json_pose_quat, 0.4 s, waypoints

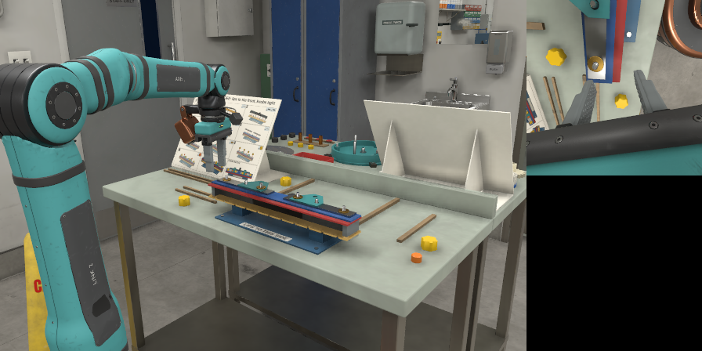R 550 40 137, 0 -1 -100, -100 -2 0, 51. Base. Camera -461 -635 477, 85 44 -30, 46 -89 -3
{"arm": {"position": [0.550, 0.040, 0.137], "rotation": [0.004, 0.716, -0.698, 0.003], "gripper": 0.051}, "base": [0.000, 0.000, 0.000]}

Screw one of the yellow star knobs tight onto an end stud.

{"arm": {"position": [0.555, 0.151, 0.094], "rotation": [0.001, 0.789, -0.615, 0.000]}}
